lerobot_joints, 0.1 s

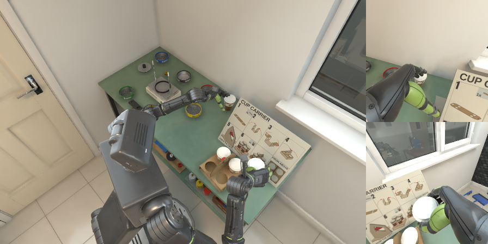R joints 33 35 -23 131 27 -90 91, 501 -149 269, 38 60 -71, 84 -54 0, 60, tips 15 9 124, 20 84 125, 4 84 125, -12 79 121, -27 81 109. L joints 33 35 -19 102 20 -70 86, 625 272 204, 52 -48 -71, -68 -73 0, 96, tips 15 12 123, 21 -105 124, 4 -106 125, -12 -107 121, -28 -104 102. Torso joints 433. Base. Camera 22 -438 1266, 25 53 -81, 89 -45 -3
{"right_j1.pos": 33.4, "right_j2.pos": 34.6, "right_j3.pos": -22.6, "right_j4.pos": 130.9, "right_j5.pos": 27.1, "right_j6.pos": -89.5, "right_j7.pos": 91.1, "right_grip.pos": 62, "right_thumb_x.pos": 15.0, "right_thumb_y.pos": 9.1, "right_thumb_z.pos": 124.3, "right_index_x.pos": 20.2, "right_index_y.pos": 84.2, "right_index_z.pos": 125.4, "right_middle_x.pos": 4.1, "right_middle_y.pos": 84.1, "right_middle_z.pos": 125.2, "right_ring_x.pos": -12.5, "right_ring_y.pos": 79.4, "right_ring_z.pos": 121.4, "right_little_x.pos": -27.5, "right_little_y.pos": 80.6, "right_little_z.pos": 109.3, "left_j1.pos": 33.0, "left_j2.pos": 34.5, "left_j3.pos": -18.6, "left_j4.pos": 101.5, "left_j5.pos": 20.3, "left_j6.pos": -69.6, "left_j7.pos": 85.6, "left_grip.pos": 100, "left_thumb_x.pos": 15.1, "left_thumb_y.pos": 11.9, "left_thumb_z.pos": 123.1, "left_index_x.pos": 21.4, "left_index_y.pos": -105.4, "left_index_z.pos": 124.3, "left_middle_x.pos": 4.3, "left_middle_y.pos": -106.0, "left_middle_z.pos": 125.4, "left_ring_x.pos": -12.5, "left_ring_y.pos": -106.9, "left_ring_z.pos": 121.5, "left_little_x.pos": -28.3, "left_little_y.pos": -104.5, "left_little_z.pos": 102.2, "t1.pos": 432.9, "forward.pos": 0.0, "left.pos": 0.0, "turn_left.pos": 0.0}

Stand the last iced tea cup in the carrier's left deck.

{"right_j1.pos": 33.3, "right_j2.pos": 34.6, "right_j3.pos": -22.6, "right_j4.pos": 131.0, "right_j5.pos": 27.1, "right_j6.pos": -89.5, "right_j7.pos": 91.1, "right_grip.pos": 47, "right_thumb_x.pos": 16.0, "right_thumb_y.pos": 30.1, "right_thumb_z.pos": 122.3, "right_index_x.pos": 19.9, "right_index_y.pos": 71.4, "right_index_z.pos": 124.8, "right_middle_x.pos": 4.0, "right_middle_y.pos": 76.9, "right_middle_z.pos": 124.2, "right_ring_x.pos": -12.5, "right_ring_y.pos": 77.3, "right_ring_z.pos": 120.8, "right_little_x.pos": -27.4, "right_little_y.pos": 80.5, "right_little_z.pos": 109.3, "left_j1.pos": 36.1, "left_j2.pos": 33.2, "left_j3.pos": -18.2, "left_j4.pos": 90.6, "left_j5.pos": 19.2, "left_j6.pos": -63.7, "left_j7.pos": 83.8, "left_grip.pos": 100, "left_thumb_x.pos": 15.2, "left_thumb_y.pos": 11.9, "left_thumb_z.pos": 123.1, "left_index_x.pos": 21.4, "left_index_y.pos": -105.9, "left_index_z.pos": 124.4, "left_middle_x.pos": 4.4, "left_middle_y.pos": -106.2, "left_middle_z.pos": 125.4, "left_ring_x.pos": -12.4, "left_ring_y.pos": -106.4, "left_ring_z.pos": 121.5, "left_little_x.pos": -27.9, "left_little_y.pos": -103.9, "left_little_z.pos": 103.0, "t1.pos": 434.2, "forward.pos": -0.1, "left.pos": 0.1, "turn_left.pos": 0.0}
